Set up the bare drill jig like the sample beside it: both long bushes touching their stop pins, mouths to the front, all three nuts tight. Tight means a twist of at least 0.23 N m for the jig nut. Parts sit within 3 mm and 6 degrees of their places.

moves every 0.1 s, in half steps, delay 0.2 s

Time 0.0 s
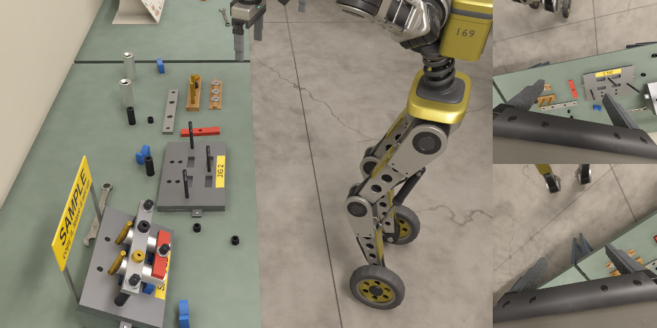C540 R543661639500600499461499408110e584628695 L497654552500600500461500408110e554599507

hold
B500500502
B500500507
B500500514
B500500521
L501500498 B500500528
B500500534
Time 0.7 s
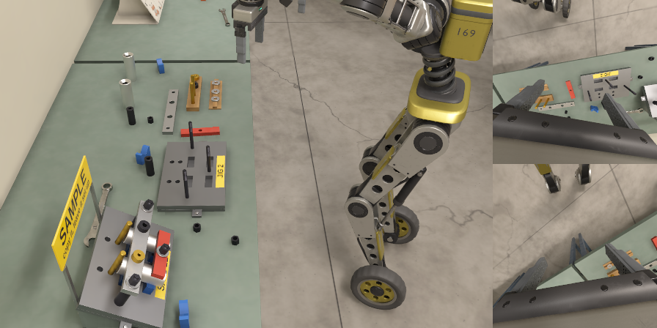C540 R542661636500600499464499407110e582628694 L499654547500600500464500407110e556599505

B501500540
R499500497 B501500546
B500500552
L501500498 B500500557
B500500562
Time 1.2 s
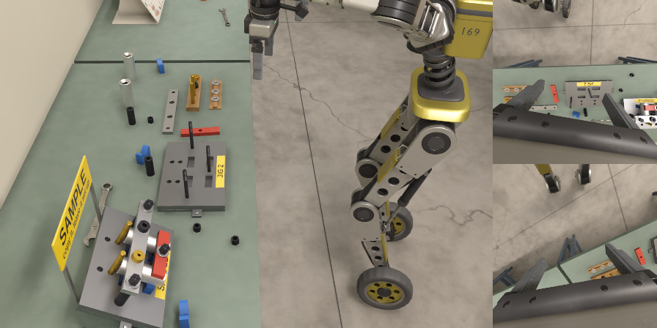C540 R537661622500600499478499402110e568628685 L507654527500600500478500402110e569599495

B501500566
B501500570
L501500498 B500500573
L501500498 B500500576
B501500579
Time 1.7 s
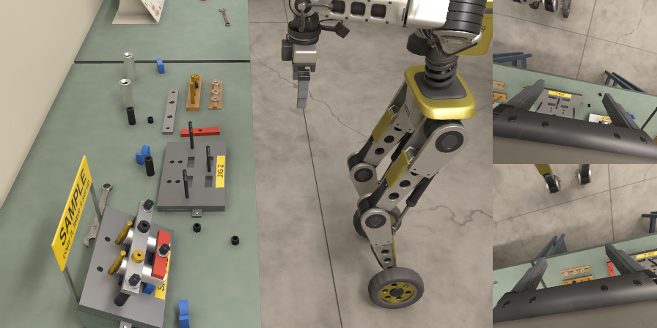C540 R533661596501600499504499400110e548628666 L529654498500600500504500400110e596599482

B501500581
B500500582
B500500582
B501500582
R500500500 B501500581
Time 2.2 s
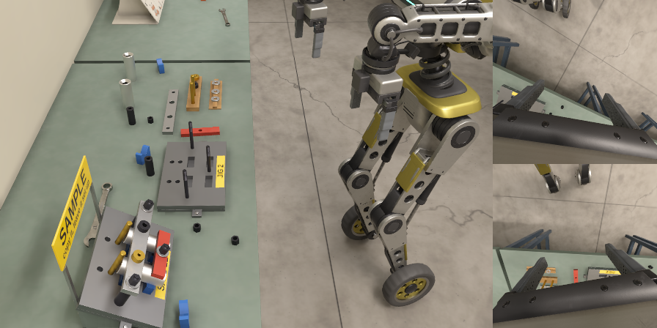C540 R538661565501600500534499406110e531628637 L564654470500600500534500406110e632599476

B501500580
B500500578
B500500576
B500500574
B501500570
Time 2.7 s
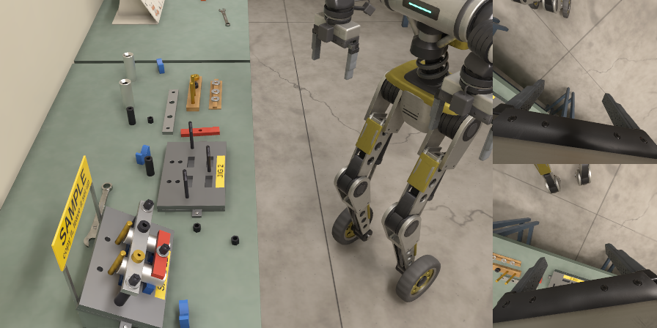C540 R552661537501600500561499421110e523628603 L606654454500600500561500421110e669599481

B501500566
B501500562
B500500557
B500500551
B500500545
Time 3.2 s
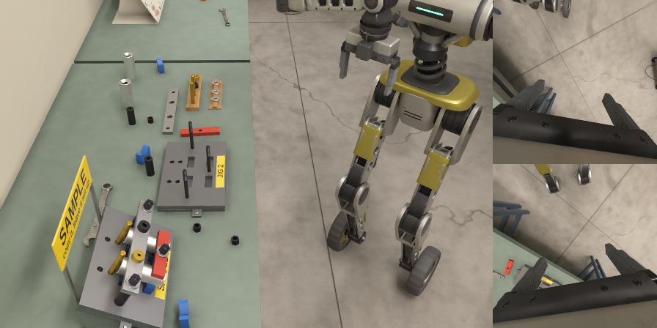C540 R569661518501600500580499440110e525628573 L643654452500600500580500439110e698599494

L497500501 B500500540
B500500534
R499500502 B501500527
R497500501 B501500520
L498500499 B500500514
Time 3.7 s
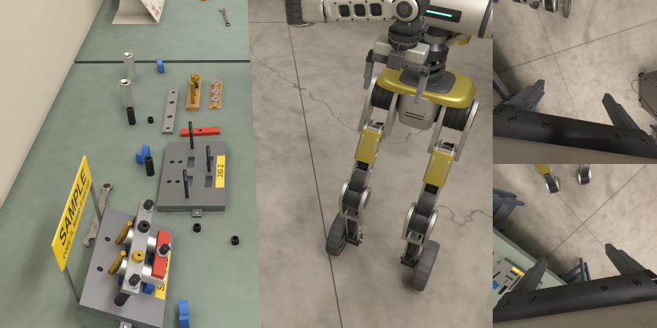C540 R582661509501600500588500453110e530628555 L665654455500600500588500453110e714599507

L498500499 B500500507
B502500499
L498500499 B507500490
B514500481
B522500471
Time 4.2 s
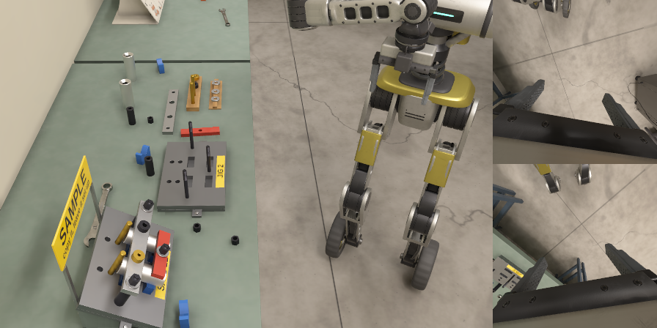C540 R584660507501600500589499455110e531628551 L669654455500600500589500455110e717599510

R498502499 L497502498 B528499462
R496502500 B534498454
B540498446
B545498439
L497500498 B549497434
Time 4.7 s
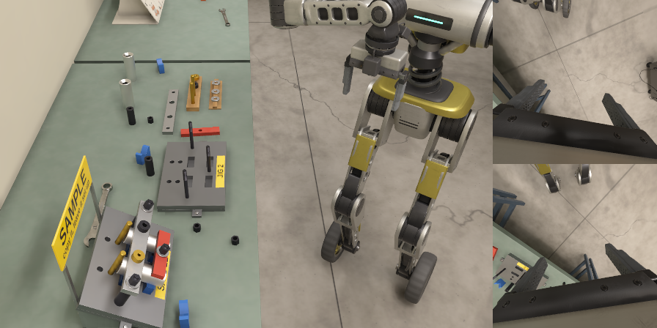C540 R564661502501600500582499443110e520628553 L641654439500600500582500443110e700599489

B552497429
B555496425
B557496423
R499500502 B558496422
B558496421
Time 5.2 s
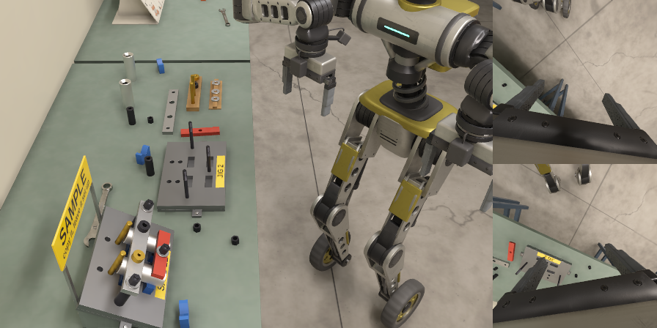C540 R526661500501600500564499423110e497628560 L582654419500600500564500423110e654599452

B557495422
B555496425
B552496429
B549497433
B545497439
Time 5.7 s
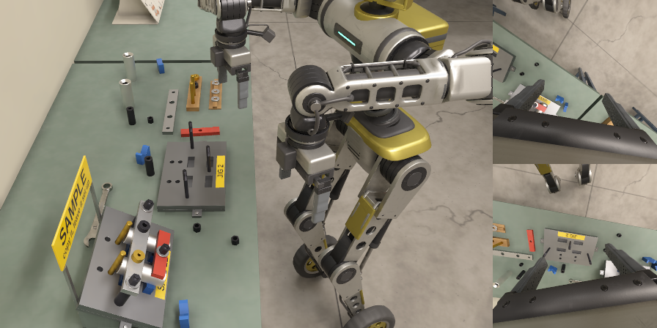C540 R484661510501600500538499408110e475628576 L514654416500600500538500408110e592599426

B540498445
B535499453
R503498499 B529499461
L503500499 B522499470
B515500479
